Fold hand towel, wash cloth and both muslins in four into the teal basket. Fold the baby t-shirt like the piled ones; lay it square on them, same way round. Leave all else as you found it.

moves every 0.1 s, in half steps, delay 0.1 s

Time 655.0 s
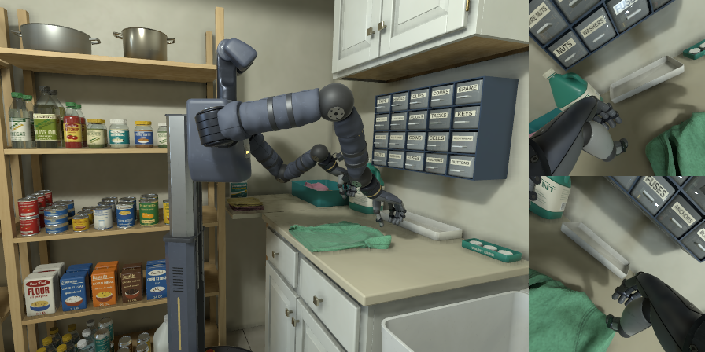C508 R611575510517598509592481535029t515525624i521569625m504569625r487569622l473571609e546479447 L592561564517598493411513456028t515475624i521432625m504431625r488431621l472429609e527547623

R503510508499518510500e506512515
R501510508501518510500e505516509 L498498502
R503510506501518510500e505520505 L499498504
R503512506501516508500e504524503 L499500504498500498500
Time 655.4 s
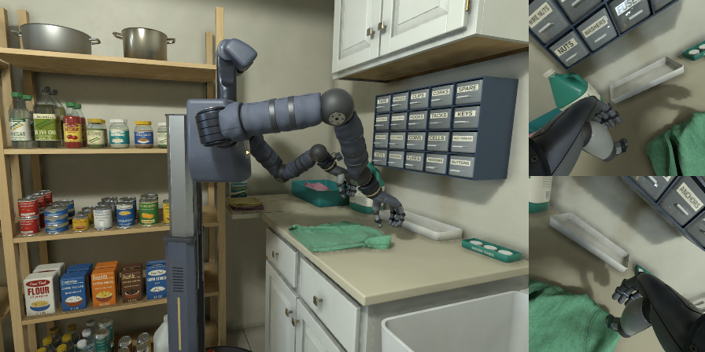C508 R612577512510599507597488522029t515525624i521569625m504569625r487569622l473571609e548482450 L592561565518598492411513457028t515475624i521432625m504431625r488431621l472429609e526547625

R500514504501516508500e504530501 L498500502
R502514502501516508500e502526500 L498498502
R502514500501514508500e505526505 L498498502
R502518502501510508500e502524504 L500498502500502498500
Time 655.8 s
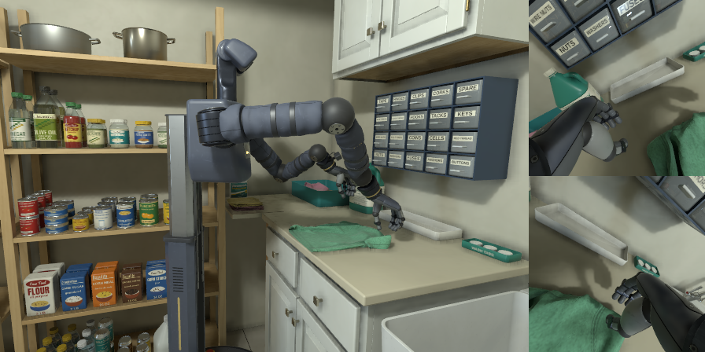C508 R612580513505600507599494510029t515525624i521569625m504569625r487569622l473571609e548487451 L591561565519598491411513457028t515475624i521432625m504431625r488431621l472429609e525547626

R500526502499504506500e502530504 L498500502
R500532500499502504500e502538500 L499500504
R500532500500500504500e500540496
R500522498e500528496
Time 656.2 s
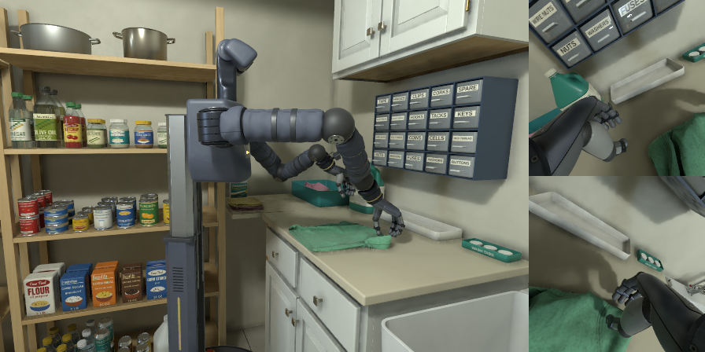C508 R612586513500600507600499506029t515525624i521569625m504569625r487569622l473571609e549494451 L591561566520598491411514457028t515475624i521432625m504431625r488431621l472429609e524547627

Re500510498
hold
hold
L498500500
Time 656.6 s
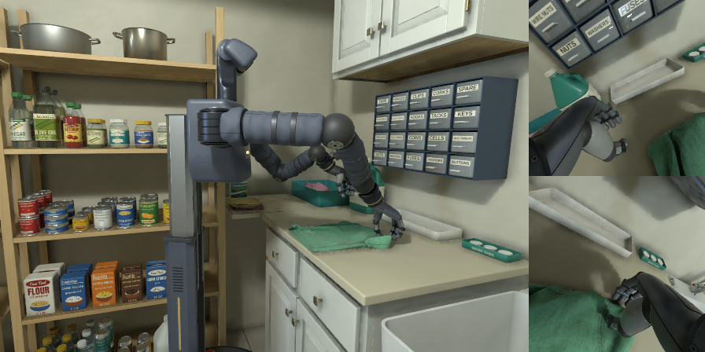C508 R612587513500600507600500507029t515525624i521569625m504569625r487569622l473571609e549497451 L591561566520598491411514457028t515475624i521432625m504431625r488431621l472429609e525547627

R500502500
R500504500
hold
R500502500
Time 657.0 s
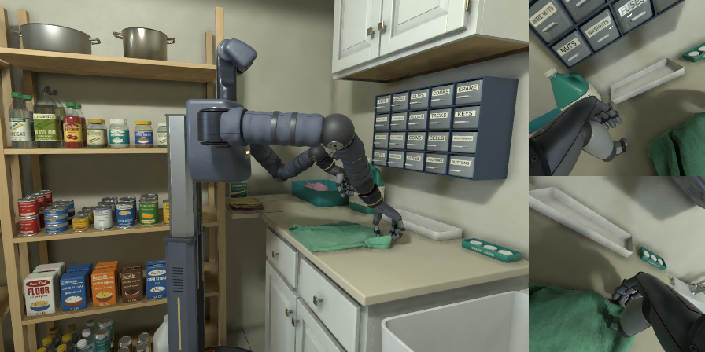C508 R612588513500600507600500507029t515525624i521569625m504569625r487569622l473571609e549497451 L591561566520598491411514457028t515475624i521432625m504431625r488431621l472429609e524547627

R500502500
R498502502
R498502500
R500502500
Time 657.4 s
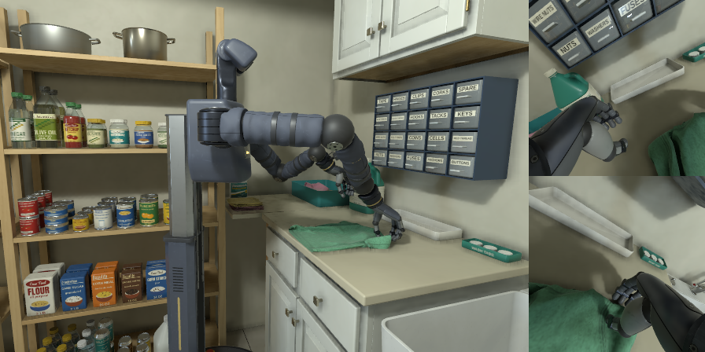C508 R612588513500600507600500507029t515525624i521569625m504569625r487569622l473571609e549498451 L591561566520598491411514457028t515475624i521432625m504431625r488431621l472429609e524547627

R500502500
R500502500
R500502500
R500502500
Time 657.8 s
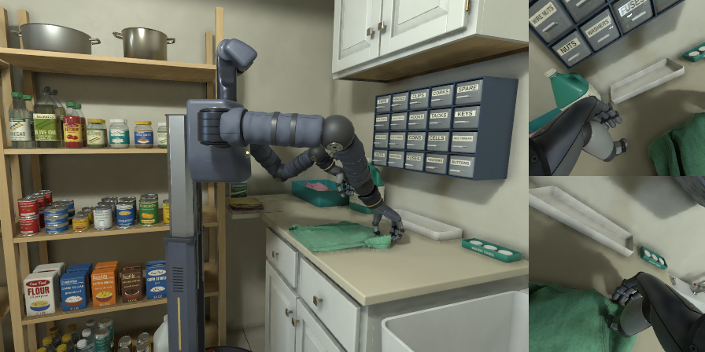C508 R612589513500600507600500507029t515525624i521569625m504569625r487569622l473571609e549498451 L591561566520598491411514457028t515475624i521432625m504431625r488431621l472429609e524547627

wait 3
R500500500
R500502500
R500504500
hold
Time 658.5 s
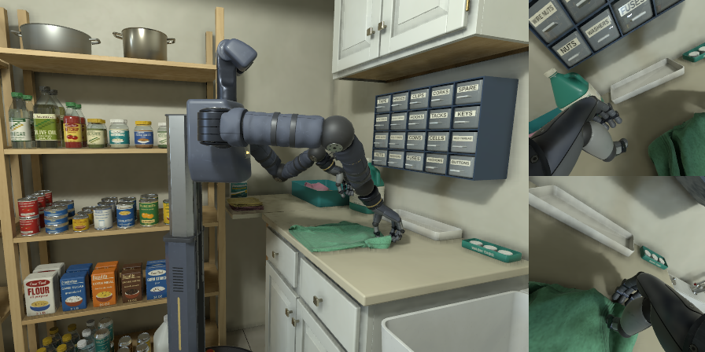C508 R612590513500600507600500507029t515525624i521569625m504569625r487569622l473571609e549499451 L591561566520598491411514457028t515475624i521432625m504431625r488431621l472429609e524547627

hold
R500502500
hold
R498504500
hold
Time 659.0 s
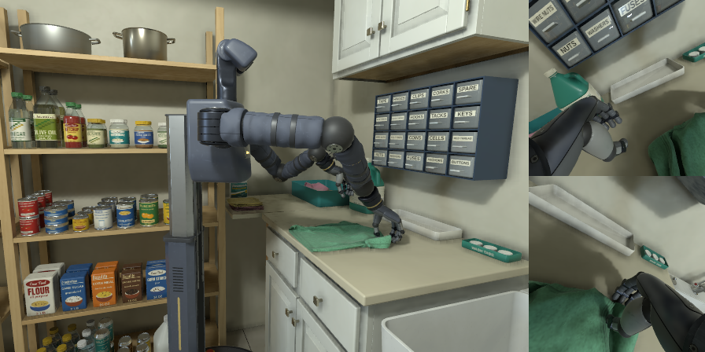C508 R612590513500600507600500507029t515525624i521569625m504569625r487569622l473571609e549499451 L591561566520598491411514457028t515475624i521432625m504431625r488431621l472429609e524547627

hold
hold
Rt500505500i500496500m500495500r500495500l500495500
hold
Rt500505500i500496500m500495500r500495500l500495500
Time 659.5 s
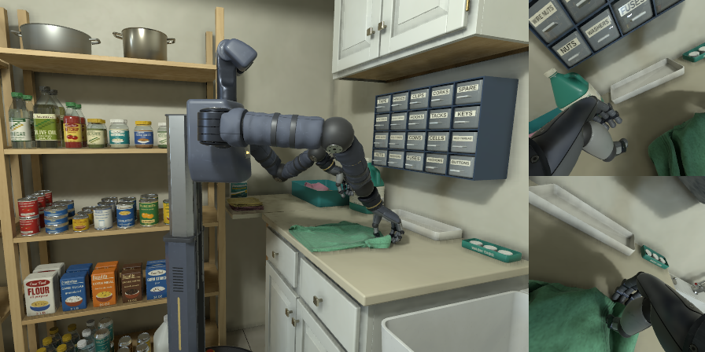C508 R612591513500600507600500507027t515526624i521568625m504568625r487568622l473570609e549499451 L591561566520598491411514457028t515475624i521432625m504431625r488431621l472429609e524547627

Rt500504500i500496500m500495500r500495500l500496500
R500502500t500504500i500496500m500495500r500495500l500496500
Rt500504500i500496500m500495500r500495500l500496500
R500502500t500504500i500496500m500495500r500495500l500496500
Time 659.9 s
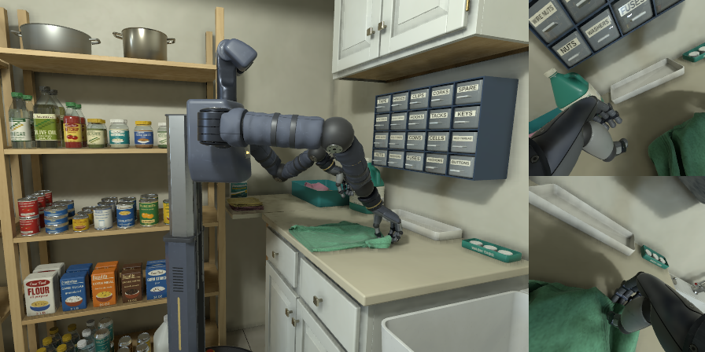C508 R612591513500600507600500507015t515531624i521562625m504561625r487561622l473564609e549500451 L591561566520598491411514457028t515475624i521432625m504431625r488431621l472429609e524547627

R500502500t500504500i500496500m500495500r500495500l500496500
R500504500t500505500i500496500m500495500r500495500l500496500
Rt500505500i500496500m500495500r500495500l500496500
R500504500t500505500i500495500m500495500r500495500l500496500
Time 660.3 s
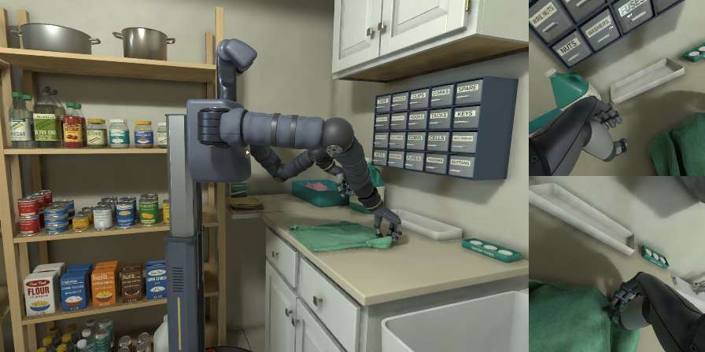C508 R612591513500600507600500507006t515536625i521558625m504555626r487555622l472559609e549500451 L591561566520598491411514457028t515475624i521432625m504431625r488431621l472429609e524547627

R500506500t500506500i500495500m500494500r500494500l500496500
Rt500507500i500494500m500494500l500496500
Rt500503499i500493499m500495499l500496500
Ri500492498l500495500
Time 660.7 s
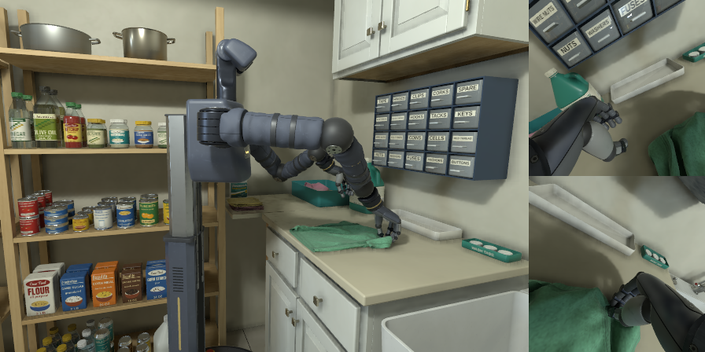C508 R612591513500600507600500507000t515538626i521555627m504550627r487548622l472554609e549500451 L591561566520598491411514457028t515475624i521432625m504431625r488431621l472429609e524547627

Rt500511497i500494498m501495498
R498506500t501518495i499493497m501495497
Rt501523493i499491497m501494497
hold
